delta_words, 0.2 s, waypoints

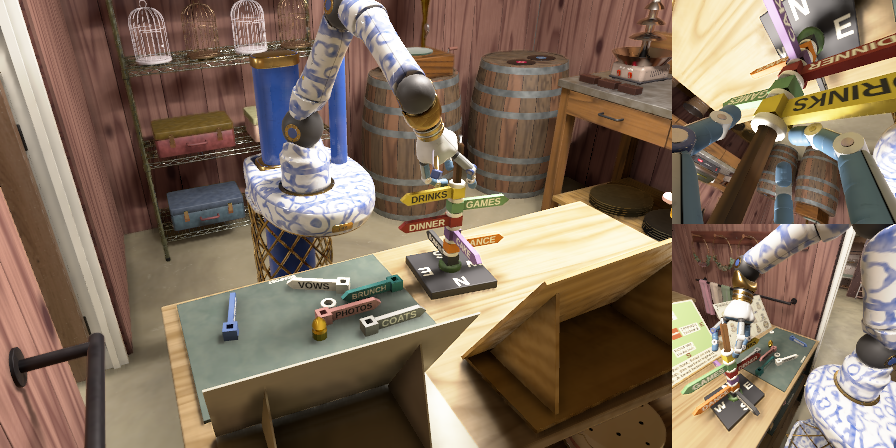R 238 476 1065, 38 86 34, -74 6 67, 56, tips 0 -55 147, 11 7 143, -34 19 147. Base. Camera 731, -2 48 88, 100 4 0

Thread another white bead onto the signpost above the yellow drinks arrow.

R left 9 up 12 near 12 open 11t500499500i518505504m500500500 B500500500
